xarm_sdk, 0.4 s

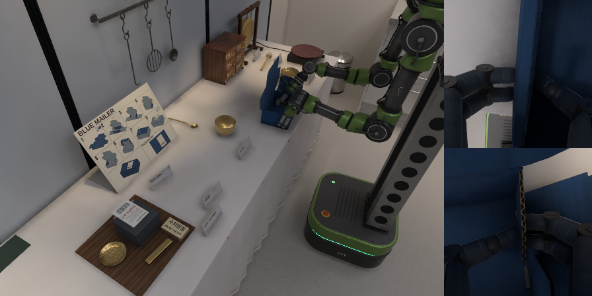R 568 -124 28, 49 -11 -87, -6 -99 9, 0, tips 0 -5 125, 12 10 132, -12 9 130. L 497 91 27, 31 0 -95, 1 -100 1, 17, tips 0 24 142, 12 -9 128, -12 -9 128. Base. Camera 264 1371 1006, 30 -68 -67, -91 -41 1
right.set_servo_cartesian([567.7, -123.6, 27.6, 174.1, -29.6, -0.4])
right.set_gripper_position(0)
right.move_thumb(0.0, -4.7, 125.2)
right.move_index(11.5, 10.3, 131.6)
right.move_middle(-11.5, 9.0, 130.0)
left.set_servo_cartesian([497.1, 90.5, 27.0, 179.6, -18.2, 0.7])
left.set_gripper_position(111)
left.move_thumb(0.0, 24.2, 142.5)
left.move_index(11.5, -9.4, 128.4)
left.move_middle(-11.5, -9.4, 128.2)
base.move(0.0, 0.0, 0.0)

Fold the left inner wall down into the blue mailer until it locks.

right.set_servo_cartesian([565.5, -123.7, 20.6, 174.3, -29.0, -0.4])
right.move_thumb(0.0, -6.2, 125.2)
right.move_index(11.5, 12.0, 131.7)
right.move_middle(-11.5, 10.6, 130.2)
left.set_servo_cartesian([497.8, 87.5, 23.9, 179.9, -18.1, 0.7])
left.set_gripper_position(0)
left.move_thumb(0.0, 19.3, 142.0)
left.move_index(11.5, -0.5, 123.8)
left.move_middle(-11.5, -0.7, 123.5)
base.move(0.0, -0.1, 0.0)
